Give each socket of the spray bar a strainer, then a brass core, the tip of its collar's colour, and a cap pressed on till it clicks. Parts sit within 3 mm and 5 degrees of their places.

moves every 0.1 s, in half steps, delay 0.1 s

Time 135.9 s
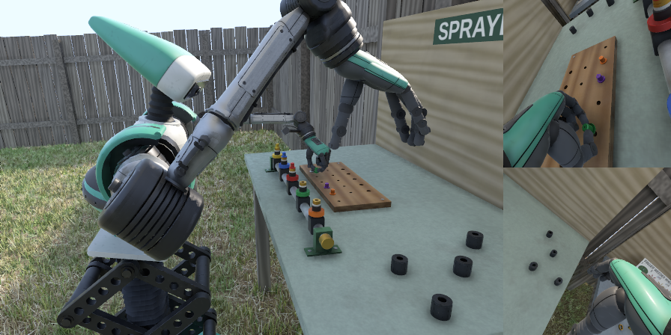C517 R543530380500600500599500511096t515488623i521606624m504606625r487607622l472604602e466539344 L558607569500600501437500577002t518466606i518443608m507456569r490460562l479460556e462554589

L473442412498500501500m500500497r500499497l500500498
L471448406
L469454400m500500497r500499497l500499498
L468460398
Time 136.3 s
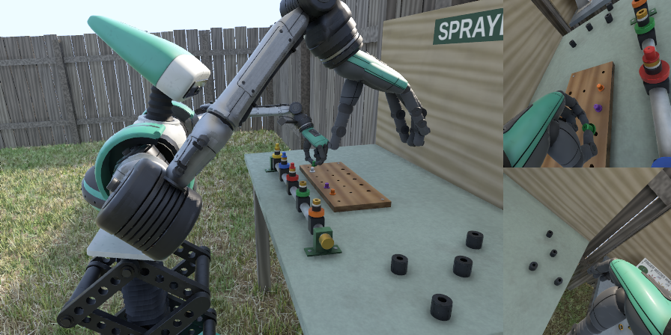C517 R543530380500600500599500511096t515488623i521606624m504606625r487607622l472604602e466539344 L553595552500600500437500577002t518466606i518443608m507456566r490459558l479460553e458550591

L467464396
L467466396m500499499r500499499l500499499e509484496
L467470396e519484492
L469472395e520482491
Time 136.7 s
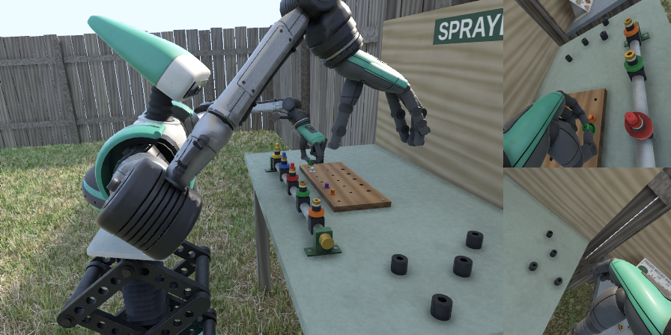C517 R543530380500600500599500511096t515488623i521606624m504606625r487607622l472604602e466539344 L546587531500600500437500577002t518466606i518443608m507456563r490459556l478459551e458548590

L468478393
L466480395
L466488397
L470492404
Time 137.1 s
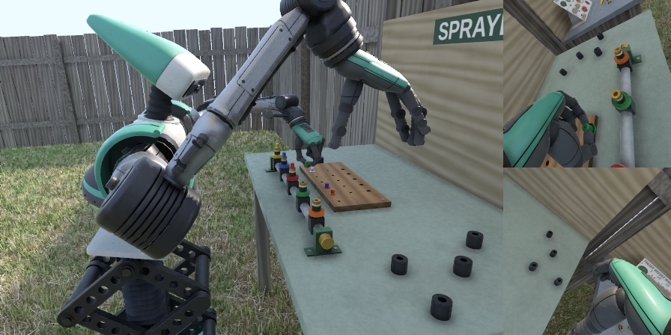C517 R543530380500600500599500511096t515488623i521606624m504606625r487607622l472604602e466538344 L539582509500600500437500577002t518466606i518443608m507455563r490458556l478458551e464545587

L477500424e534486479
L482504446
L491502472
hold
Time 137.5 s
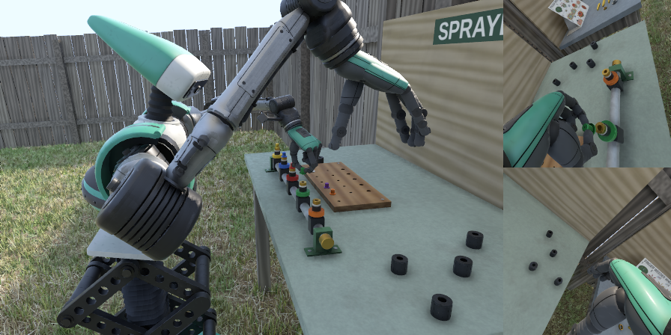C517 R543530380500600500599500511096t515488623i521606624m504606625r487607622l472604602e466539344 L533582493500600500436500577002t518466606i518443608m507455563r490458556l478458551e472542583

hold
hold
L501516502495500496500t500495498i502508496r499499500
L502530503492500491500
